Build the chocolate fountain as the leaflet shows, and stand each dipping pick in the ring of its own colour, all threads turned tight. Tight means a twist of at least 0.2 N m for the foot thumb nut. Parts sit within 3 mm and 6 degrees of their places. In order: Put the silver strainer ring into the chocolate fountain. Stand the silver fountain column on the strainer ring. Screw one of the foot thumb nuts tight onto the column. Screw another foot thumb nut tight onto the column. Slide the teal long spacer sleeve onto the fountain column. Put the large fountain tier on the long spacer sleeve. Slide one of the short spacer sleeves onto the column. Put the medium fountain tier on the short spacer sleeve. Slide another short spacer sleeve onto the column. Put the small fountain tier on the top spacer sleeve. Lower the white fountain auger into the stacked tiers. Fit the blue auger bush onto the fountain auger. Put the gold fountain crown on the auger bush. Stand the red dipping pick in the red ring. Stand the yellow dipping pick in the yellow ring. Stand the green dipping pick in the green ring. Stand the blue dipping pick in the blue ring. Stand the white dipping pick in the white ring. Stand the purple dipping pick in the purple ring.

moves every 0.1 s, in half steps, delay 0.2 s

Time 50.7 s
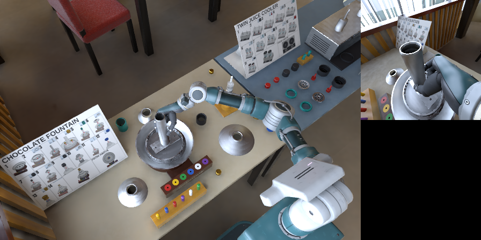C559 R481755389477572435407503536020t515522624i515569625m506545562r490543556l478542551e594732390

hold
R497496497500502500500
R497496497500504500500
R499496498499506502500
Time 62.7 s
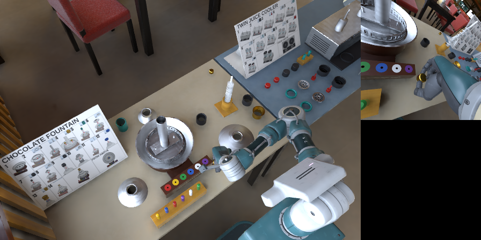C559 R534782366493600499489500599011t518527606i518563608m506544566r490541560l479540554e609739388

R424460565500472500500i501496498e490456514
R419470565499466502500t499502499r499501499
R418478565501464502500i501495497m500500499l500501499
R414488564501462502500t500503499m500500498r500501498l500501498
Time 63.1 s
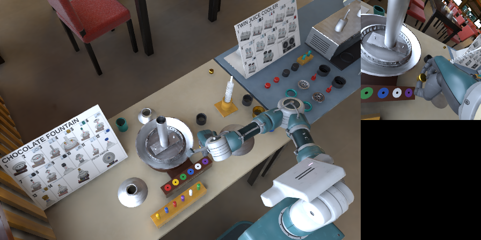C559 R519772379494600498474501597011t518527606i518563608m506544566r490541560l479540554e604730391

R411496559502464501500t500504498i501494497m500500497r500501498
R416508550502468501500i501493497r500501498l500500498e461492498
R423518533501474502500m500501498e457498495
R443524514501484502500r500501499
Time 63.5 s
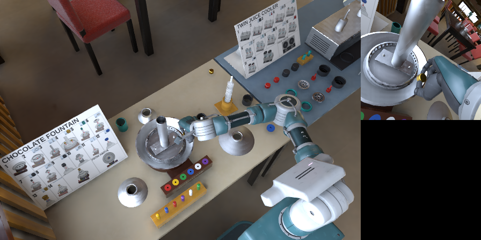C559 R502770392495600496450501587011t518528607i518564608m506544564r490542557l478541552e600727392

R465524498501492502500
R485516493501496502500
R495508494t499501498i501494497
Rt499499499i501496498m500499501
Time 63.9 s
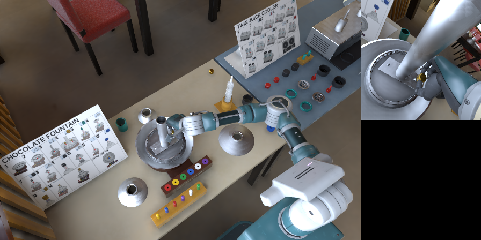C559 R491774395494600496441500581011t518528607i518564608m506545563r490543556l478541551e592727391

Rm500499502r500499501l501500501
Rm500499503r500499502l501499502
Rt500501500
R499504498501500498500
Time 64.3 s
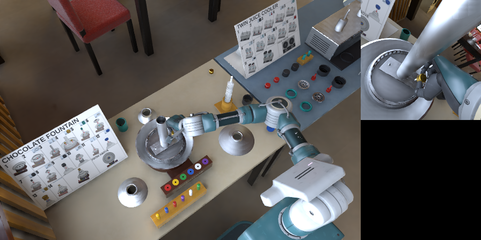C559 R491775395494600496441500581012t517527606i518563608m506544564r490542557l479541552e592728391

R494514500504500495500
R494522500506500494500
R496528499
R499526496
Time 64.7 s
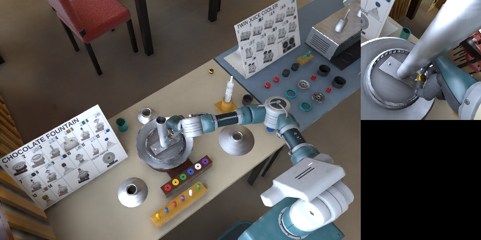C559 R491777395496600497441500581011t517527607i518563608m506544566r490542558l479540553e591728391

R501520498501500498500
R501512498
R501506498
Rt500502499m500500501r500499501l500500501
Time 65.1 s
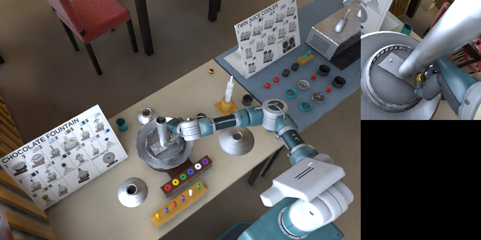C559 R491782395498600499441500581011t517527607i518563607m506544566r490542558l479540553e589730390

hold
Rt500503498i500496498m500500499r500500499l500501500
R501504496t500501499i500498499m500500499r500501499l500500499
R502500494t500499500i500499500
R499500491498500501500i500501500
R491500487492500506500t500497500i500501500
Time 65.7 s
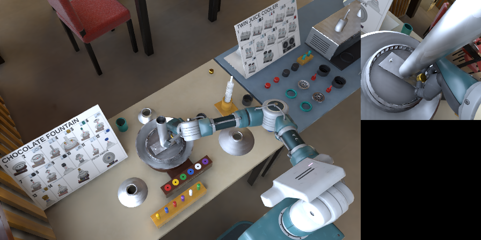C559 R491782395498600499441500581011t517527607i518563607m506544565r490542558l478541553e589730390

R491500481486500510500t500497500i500502500
R501500477484500510500i500503500m500500501r500500501l500500501
R522500490484500510500t499500500i500504500m500499504r500498503l500500502
R544500513486502510500t500501500m500500502r500498503e564500509
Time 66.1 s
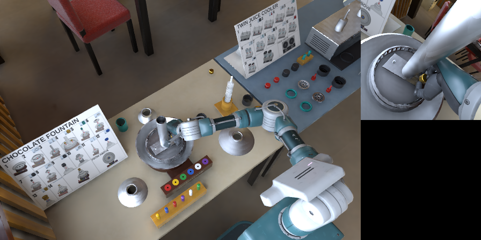C559 R489782392493599492441502581015t517524606i518565607m506544565r490542558l478540553e591732389

R538502533489502509500t500501500i499500500m500500503r500498503
R506504542i499495499m500500503r500500502l500500502
R461500517i500495499
R440500486i500499499
